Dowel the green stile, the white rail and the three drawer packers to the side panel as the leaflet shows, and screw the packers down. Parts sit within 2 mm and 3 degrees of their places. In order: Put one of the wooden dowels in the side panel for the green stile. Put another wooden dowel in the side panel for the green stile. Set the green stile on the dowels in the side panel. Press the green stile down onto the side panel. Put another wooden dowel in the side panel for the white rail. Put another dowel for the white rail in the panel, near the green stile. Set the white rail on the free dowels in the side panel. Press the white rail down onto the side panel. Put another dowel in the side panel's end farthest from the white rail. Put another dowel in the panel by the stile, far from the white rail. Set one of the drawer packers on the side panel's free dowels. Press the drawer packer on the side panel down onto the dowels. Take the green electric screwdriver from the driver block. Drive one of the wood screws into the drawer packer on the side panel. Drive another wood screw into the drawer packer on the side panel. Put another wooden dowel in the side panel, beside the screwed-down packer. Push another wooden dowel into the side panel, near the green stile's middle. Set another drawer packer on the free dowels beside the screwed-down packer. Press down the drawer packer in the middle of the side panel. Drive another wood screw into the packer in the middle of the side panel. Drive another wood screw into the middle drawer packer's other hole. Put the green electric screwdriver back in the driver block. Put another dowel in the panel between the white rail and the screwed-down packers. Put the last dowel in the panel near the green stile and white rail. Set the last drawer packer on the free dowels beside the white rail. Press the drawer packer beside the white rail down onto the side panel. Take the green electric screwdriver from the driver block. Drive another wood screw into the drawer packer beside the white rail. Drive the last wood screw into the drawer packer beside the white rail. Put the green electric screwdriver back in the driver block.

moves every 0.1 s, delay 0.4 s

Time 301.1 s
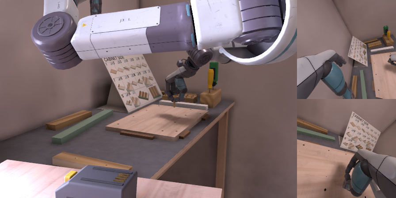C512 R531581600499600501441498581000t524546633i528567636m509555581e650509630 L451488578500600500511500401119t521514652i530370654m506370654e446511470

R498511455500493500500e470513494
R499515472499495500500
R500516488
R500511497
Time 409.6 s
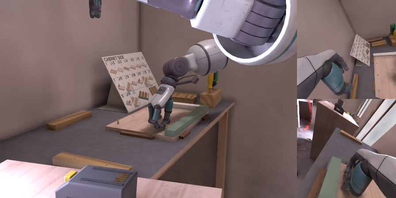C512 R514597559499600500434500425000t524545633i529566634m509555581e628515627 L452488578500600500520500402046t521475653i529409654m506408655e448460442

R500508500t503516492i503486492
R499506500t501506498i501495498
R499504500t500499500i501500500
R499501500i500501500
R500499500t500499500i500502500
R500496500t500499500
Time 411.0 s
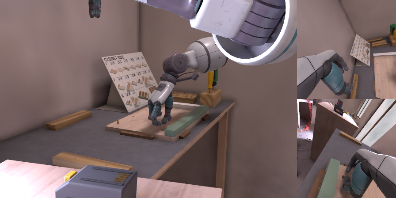C512 R514593558500600501434500425005t524539633i527574635m509554583e628513627 L452488578500600500520500402046t521475653i529409654m506408655e448460442

hold
hold
Rt500499502i499502503m499500502
Rt501490510i498513512m499501514
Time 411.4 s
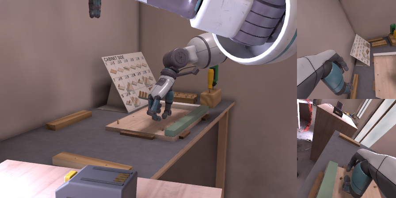C512 R514589558500600501434500425005t524540633i527576635m509555592e628510628 L452488578500600500520500402046t521475653i529409654m506408655e448460442

Rt501473519i499532519m498514539
Rt498457517i499543514m497550555
Rt500459508i504533505m498565544
Rt498475500i505516500m499552519
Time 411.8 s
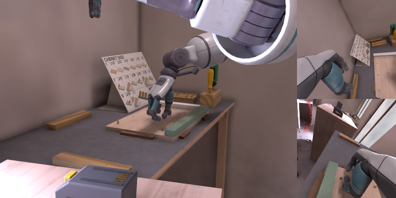C512 R514588558500600501434500425007t524539634i526578638m508555594e628510628 L452488578500600500520500402046t521475653i529409654m506408655e448460442

Rt498489498i504508499m500527502
Rm500514499
hold
R498495498t500505501i500496501m500493500
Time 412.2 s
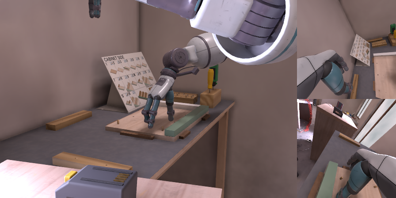C512 R514588558500600501434500425104t524492654i527624655m505610655e628510628 L452488578500600500520500402046t521475653i529409654m506408655e448460442

R496484493500499500500t500509501i500491501m500487500
R488480478500498500500t500511501i500489501m500488500
R477487459500496500500t500511500i500490500m500491500e460493492
R470497444500495500500t500510500i500491500m500491500e445497486
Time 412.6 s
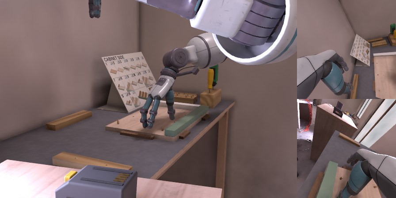C512 R514588558500600501434500425119t521487652i530629654m505629654e628510628 L452488578500600500520500402046t521475653i529409654m506408655e448460442

R467500440500495500500t500510500i500490500m500490500e441500481
R466500440500495500500t500510500i500489500m500489500e442502477
R468500440500495501500t500511500i500490500m500495500e443504473
R469500440500495501500t500504500i500496500m500495500e444505470
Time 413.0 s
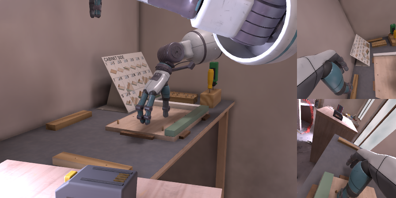C512 R508582546500600500437500422093t522501653i529615655m505613654e620507626 L452488578500600500520500402046t521475653i529409654m506408655e448460442

R468501440500495501500t500504500i501497500m500498500e446505467
R467501440499494501500e447505464
R467500440499494501500t500509500i500493500m500497500e452516460
R468501439500494501500t500501500i500499500m500499500e459542456
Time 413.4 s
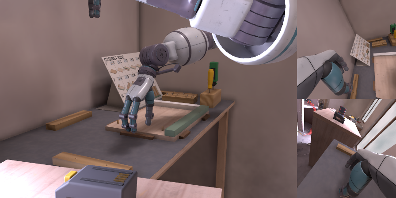C512 R494582521500600501443501418069t521513653i529602655m506603654e595507617 L452488578500600500520500402046t521475653i529409654m506408655e448459442

R468500440500495501500e464559449
R472504447500496501500m500501500e469548452
R477507460500497501500e476523462
R486512475500498501500i500501500e485510476
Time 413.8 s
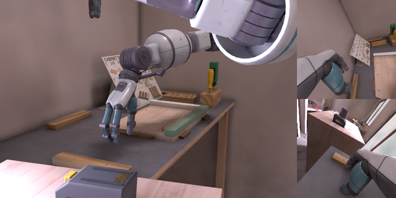C512 R481583496500600500450500413060t522519653i530598655m506599654e573511601 L452488578500600500520500402046t521475653i529409654m506408655e448460442

R493516488e496514487
R498514497e503518494
hold
R500501501500500501500
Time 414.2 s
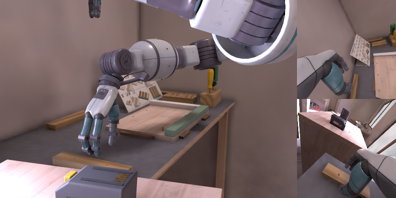C512 R470585476501600500455501411064t521516653i530600655m506600654e559528582 L452488578500600500520500402046t521475653i529409654m506408655e448460442

hold
hold
R501507500500499501500
R502513501
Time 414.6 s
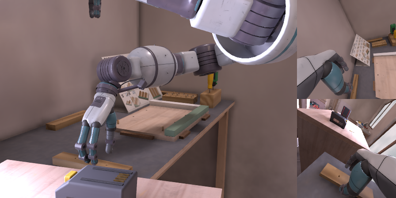C512 R469589474500600500455500411064t521516653i530600655m506600654e558533578 L452488578500600500520500402046t521475653i529409654m506408655e448459442

R502517501e506520496
R501517500e507527493
R501516499e506522493
R500511500e503511496
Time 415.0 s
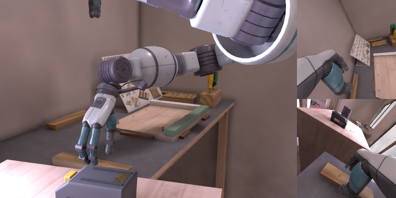C512 R469591474499600500456500410064t521516653i530600655m506600654e559534578 L452488578500600500520500402046t521475653i529409654m506408655e448459442

R500506500
hold
hold
hold
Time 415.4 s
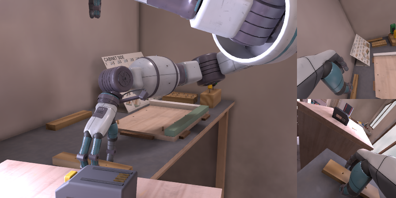C512 R469597474499600500456499410064t521516653i530600655m506600654e561542576 L452488578500600500520500402046t521475653i529409654m506408655e448460442

hold
Rt500502500i500498500m500498500
Rt500505500i500495500m500495500
Rt500505500i500495500
Rt500505500i500495500m500495500
Rt500504500i500494500m500495500
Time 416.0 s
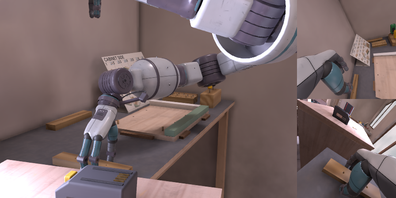C512 R469598474499600500456499410064t521516653i530600655m506600654e562543576 L452488578500600500520500402046t521475653i529409654m506408655e448460442

Rt500504500i500494500m500495500
Rt500503500i500494500m500495500
Rt499500500i500499500m501500500
Rt501513498i500492498m500497499
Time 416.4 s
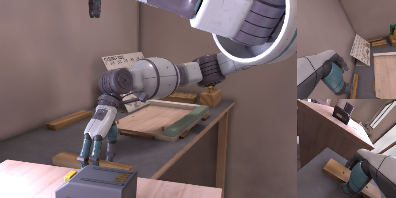C512 R469598474499600500456499410052t522521653i530594655m506594654e562543576 L452488578500600500520500402046t521475653i529409654m506408655e448460442

Rt502526494i500484496m500493498
Rt503535491i499478494m500489497
hold
Rt503535491i499476494m500488497
Rt503535490
hold
R500499500
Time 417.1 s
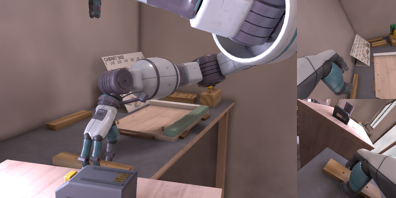C512 R469598474499600500456499410044t521525653i529589654m506590654e562543576 L452488578500600500520500402046t521475653i529409654m506408655e448460442

R500496500
R500492500
R500486500
R501482501
R503478507
R506479517
R512485535
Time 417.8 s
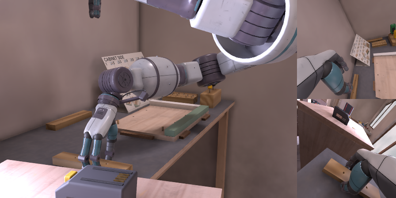C512 R469597474499600500456500410044t521526653i529589655m505590655e561543576 L452488578500600500520500402046t521475653i529409654m506408655e448460442

R518491551e529494537
R522494561e536494541
R522495562e538495539
R522495561e539496535
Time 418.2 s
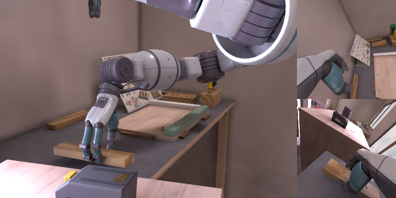C512 R471589477499600500456499410044t521526653i529589655m505590655e562539579 L452488578500600500520500402046t521475653i529409654m506408655e448460442

R522495560e540496533
R522494560e540494530
R522495561e540494528
R522494561e540493525
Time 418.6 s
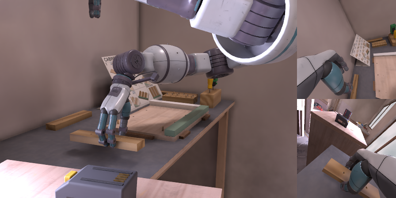C512 R479586500498600500456499410044t521526653i529589655m505590655e576538595 L452488578500600500520500402046t521475653i529409654m506408655e448460442

R522495561e539494523
R521495561e538493520
R521496560e537494518
R519496552e532494514
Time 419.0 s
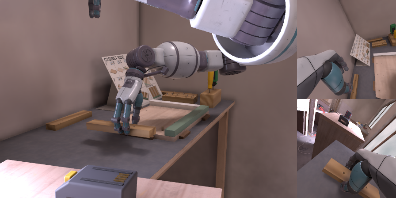C512 R488584525498600500456499410044t521526653i529589655m505590655e593536608 L452488578500600500520500402046t521475653i529409654m506408655e448460442

R516499542e525496510
R510506529e517500505
R506513519e511504502
R503514509e505505500
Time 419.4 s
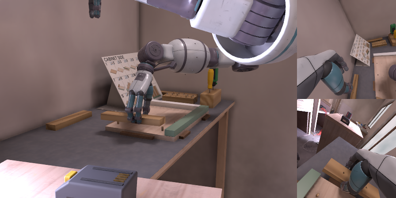C512 R497582550498600500456499410044t521526653i529589655m505590655e610534617 L452488578500600500520500402046t521475653i529409654m506408655e448460442

R501510503
R500504500
hold
hold
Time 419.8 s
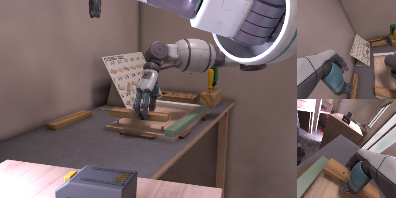C512 R502584564499600500456499410044t521526653i529589655m505590655e618534619 L452488578500600500520500402046t521475653i529409654m506408655e448460442

hold
R500502500501500502500
R501503500501500504500
R501504500501500503500
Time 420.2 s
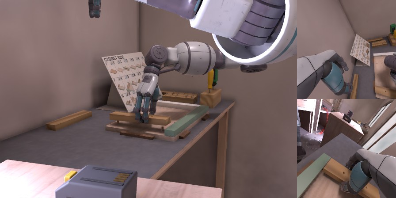C512 R502587565499600500456500410044t521526653i529589655m505590655e618535619 L452488578500600500520500402046t521475653i529409654m506408655e448460442

R501503500
R500503500
R500504500
R500504500
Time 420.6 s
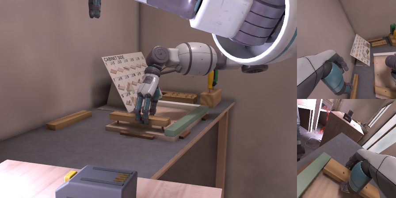C512 R502588565496600501456499410044t521526653i529589655m505590655e619536619 L452488578500600500520500402046t521475653i529409654m506408655e448460442

R500504500
hold
hold
hold
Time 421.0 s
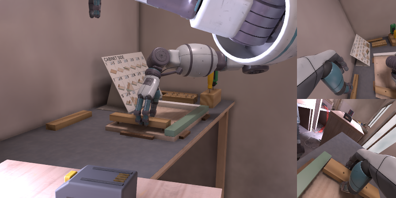C512 R502590565496600501456499410044t521526653i529589655m505590655e620537619 L452488578500600500520500402046t521475653i529409654m506408655e448460442

R499505501
R499510501
R499513501m501487495
R499514501
R499514501m501488496
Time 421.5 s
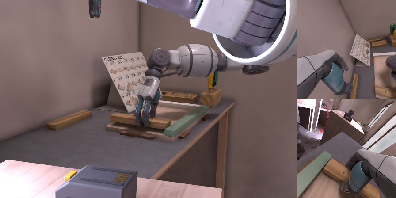C512 R502590565496600501456500410044t521526653i529589655m505590655e620537619 L452488578500600500520500402046t521475653i529409654m506408655e448460442

hold
hold
hold
R500509501t502527494i500482496m500491499
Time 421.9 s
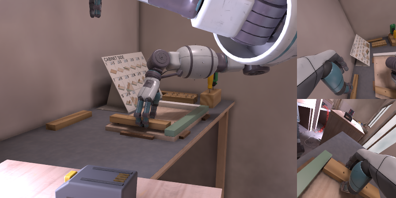C512 R502592565495600502456499410044t521525653i529589655m506589654e620538618 L452488578500600500520500402046t521475653i529409654m506408655e448460442

R500506501t501509499i500494499m500497500
R500504501t500499500i500501500m500500499
R500501501m500500499
R500495501m500501500
R500488501t500499500i500501500e499491503
R500481500t500497500i500502500m500502500e498487504
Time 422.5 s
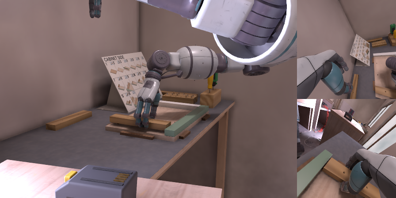C512 R502592565495600502456499410045t522525653i529589655m506590654e620538618 L452488578500600500520500402046t521475653i529409654m506408655e448460442

R498477501t500493500i500506500m500507500
R486478502499500499500t500494500i500507500m500509500
R471481504t500497500i500505500m500505501
R458489506500500498500m500500501
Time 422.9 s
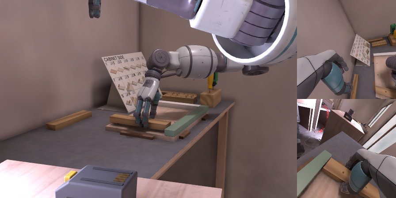C512 R502591565496600502456499410049t522523653i529592655m506592654e620537619 L452488578500600500520500402046t521475653i529409654m506408655e448460442

R453497507500500498500t500501500
R451500506i500499500m500499500e454492483
R452500507500501499500
R454504507
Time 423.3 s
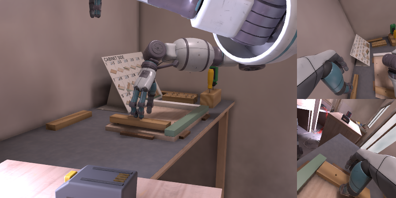C512 R496581566496600501456499410062t521517653i530598655m506600654e614533618 L452488578500600500520500402046t521475653i529409654m506408655e448460442

R460512506
R474518504
R490521502
R499522501e500507497
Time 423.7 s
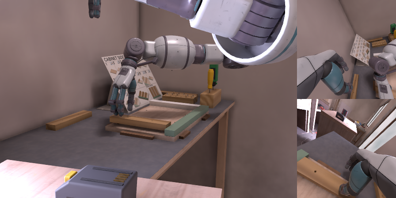C512 R477580569499600500456500410060t521518653i530598655m506598655e595530611 L452488578500600500520500402046t521475653i529409654m506408655e448459442

R502521500
R502527500
R501530501
R500529502497500500500
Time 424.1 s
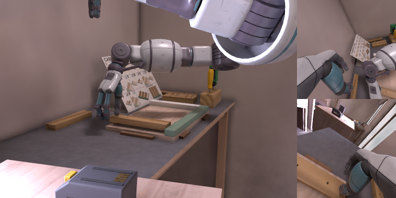C512 R465586570500600500456500410060t522517653i530598655m506598655e584531604 L451488578500600500520500402046t521475653i529409654m506408655e448460442

R500528503
Rt502502502
Rt502502502
Rt502503502
